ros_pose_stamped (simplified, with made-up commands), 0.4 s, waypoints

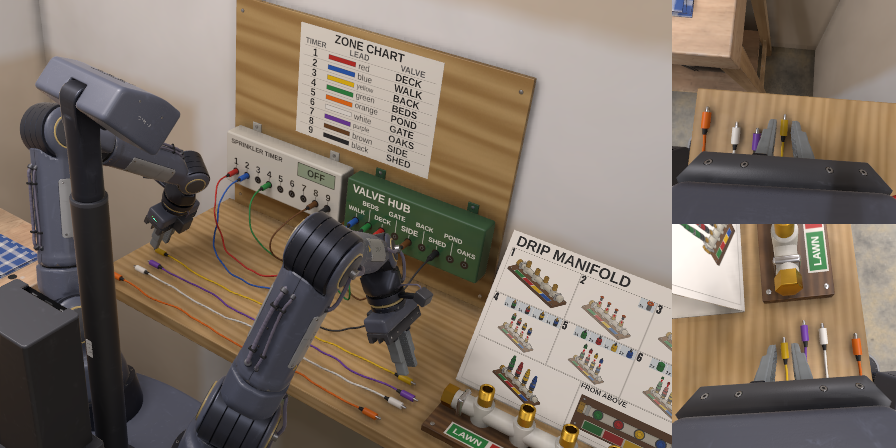R 391 -324 41, 0 -42 -91, -100 1 0, 21. L 404 315 40, 0 42 -91, 100 -1 0, 21. Base. Camera -671 -812 1026, 73 46 -52, 57 -82 7
right_pose: {position: {x: 0.3911, y: -0.3240, z: 0.0409}, orientation: {x: 0.687, y: -0.693, z: 0.154, w: 0.153}}
right_gripper: {position: 0.0206}
left_pose: {position: {x: 0.4038, y: 0.3153, z: 0.0400}, orientation: {x: -0.695, y: -0.685, z: -0.154, w: 0.153}}
left_gripper: {position: 0.0206}
base: {forward: 0.0000, left: 0.0000, turn_left: 0.000}

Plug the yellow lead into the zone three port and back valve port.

right_pose: {position: {x: 0.3906, y: -0.3232, z: 0.0157}, orientation: {x: 0.685, y: -0.697, z: 0.151, w: 0.151}}
left_pose: {position: {x: 0.4052, y: 0.3125, z: 0.0154}, orientation: {x: -0.696, y: -0.685, z: -0.154, w: 0.153}}
